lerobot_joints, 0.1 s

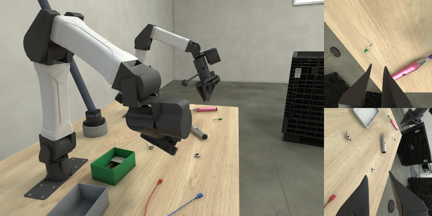R joints -13 9 111 58 32 19, 354 -211 963, 21 83 -52, 39 42 82, 45. L joints -4 11 101 46 85 40, 440 282 912, 38 -6 -92, -61 73 -30, 26. Camera 502 -761 1194, -25 92 -30, 97 25 -3
{"right_j1.pos": -12.9, "right_j2.pos": 8.6, "right_j3.pos": 111.4, "right_j4.pos": 57.5, "right_j5.pos": 31.5, "right_j6.pos": 18.9, "right_grip.pos": 60, "left_j1.pos": -3.7, "left_j2.pos": 10.8, "left_j3.pos": 101.3, "left_j4.pos": 45.7, "left_j5.pos": 85.1, "left_j6.pos": 39.7, "left_grip.pos": 35}

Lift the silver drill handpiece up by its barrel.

{"right_j1.pos": -9.7, "right_j2.pos": 10.0, "right_j3.pos": 108.4, "right_j4.pos": 57.9, "right_j5.pos": 32.5, "right_j6.pos": 13.6, "right_grip.pos": 60, "left_j1.pos": -0.4, "left_j2.pos": 14.7, "left_j3.pos": 97.4, "left_j4.pos": 45.7, "left_j5.pos": 88.9, "left_j6.pos": 35.0, "left_grip.pos": 35}
